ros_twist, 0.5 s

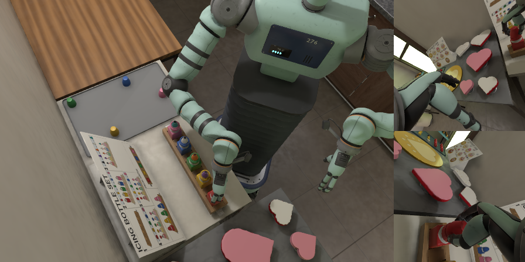R 504 -87 125, 0 0 -100, 100 10 0, 27, tips 13 20 104, 17 59 105, 3 59 105. L 374 210 245, 0 0 -100, -100 0 0, 81, tips 13 10 103, 18 -89 104, 3 -90 105. Base. Camera 800 -135 1137, -44 -8 -90, -31 95 7

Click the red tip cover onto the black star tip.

right_twist: {linear: {x: 0.001, y: 0.000, z: -0.002}, angular: {x: 0.00, y: 0.00, z: 0.00}}
right_gripper: {position: 0.028}
right_thumb: {thumb_x: -0.005, thumb_y: -0.060, thumb_z: 0.020}
right_index: {index_x: 0.002, index_y: 0.041, index_z: 0.012}
right_middle: {middle_x: -0.003, middle_y: 0.023, middle_z: 0.007}
left_twist: {linear: {x: 0.000, y: 0.000, z: 0.000}, angular: {x: 0.00, y: 0.00, z: 0.00}}
left_gripper: {position: 0.081}
left_thumb: {thumb_x: 0.000, thumb_y: 0.000, thumb_z: 0.000}
left_index: {index_x: 0.000, index_y: 0.000, index_z: 0.000}
left_middle: {middle_x: 0.000, middle_y: 0.000, middle_z: 0.000}
cmd_vel: {linear: {x: 0.000, y: 0.000}, angular: {z: 0.000}}
